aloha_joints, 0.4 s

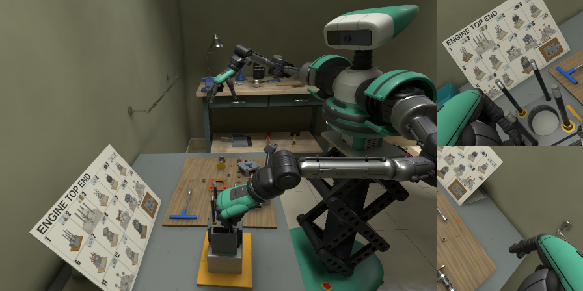R joints 92 68 -66 113 77 -78 35, 506 -246 322, 0 1 -100, 98 17 1, 96, tips 15 -13 123, 23 104 125, 6 106 125, -10 40 66, -22 39 59. L joints 81 72 -76 83 97 -51 -2, 580 386 188, 1 -18 -98, -98 21 -4, 0, tips 15 -40 123, 17 -50 124, 6 -45 65, -10 -42 57, -22 -41 52. Torso joints 276. Base. Camera 656 871 646, -10 -89 -44, -99 13 -4
[1.415, 1.252, -1.325, 1.450, 1.692, -0.889, -0.039, 0.00, 0.015, -0.040, 0.123, 0.017, -0.050, 0.124, 0.006, -0.045, 0.065, -0.010, -0.042, 0.057, -0.022, -0.041, 0.052, 1.613, 1.186, -1.160, 1.970, 1.337, -1.369, 0.605, 1.00, 0.015, -0.013, 0.123, 0.023, 0.104, 0.125, 0.006, 0.106, 0.125, -0.010, 0.040, 0.066, -0.022, 0.039, 0.059, 0.276, 0.000, 0.000, 0.000]

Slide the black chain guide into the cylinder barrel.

[1.396, 1.248, -1.330, 1.441, 1.695, -0.871, -0.051, 0.00, 0.015, -0.041, 0.124, 0.016, -0.054, 0.125, 0.006, -0.043, 0.074, -0.010, -0.040, 0.066, -0.021, -0.039, 0.060, 1.614, 1.181, -1.160, 1.966, 1.336, -1.371, 0.605, 1.00, 0.015, -0.012, 0.123, 0.023, 0.106, 0.125, 0.006, 0.106, 0.125, -0.010, 0.040, 0.066, -0.021, 0.039, 0.059, 0.276, 0.000, 0.000, 0.000]
